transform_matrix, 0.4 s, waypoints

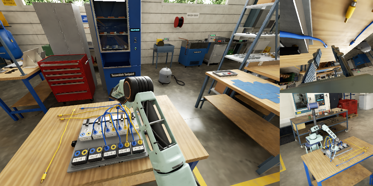R 685 -4 57, 24 -59 -77, 93 38 1, 44. Base. Head -12 33. Camera 7 117 670, 82 -17 -55, -20 -98 0
matrix: -0.285 0.927 0.245 0.685 0.713 0.376 -0.592 -0.004 -0.641 0.005 -0.768 0.057; gripper: 0.044
base: 0.000 0.000 0.000
head: -0.202 0.584

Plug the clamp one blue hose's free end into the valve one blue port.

matrix: -0.345 0.894 0.285 0.681 0.694 0.448 -0.564 -0.008 -0.632 0.003 -0.775 0.030; gripper: 0.026
